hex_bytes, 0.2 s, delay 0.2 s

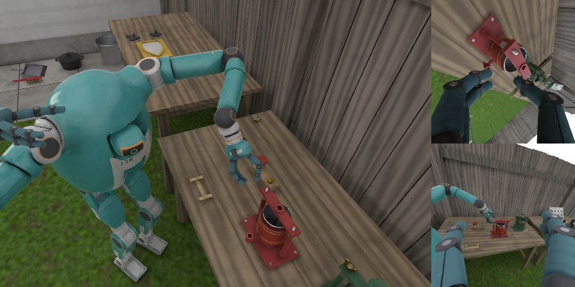R -369 458 521, 99 10 11, 13 -21 -97, 126, tips 0 -75 146, 12 74 147, -12 74 147. L 157 789 643, 42 79 -44, 82 -54 -20, 36, tips 0 27 145, 12 -26 147, -12 -26 147. Base. Camera 1794, 3 70 72, 100 -5 0

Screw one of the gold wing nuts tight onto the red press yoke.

800800800800800800000800800800800800800800800800AA87367D87BB8EC975DD8800804800800802801800801802800800800
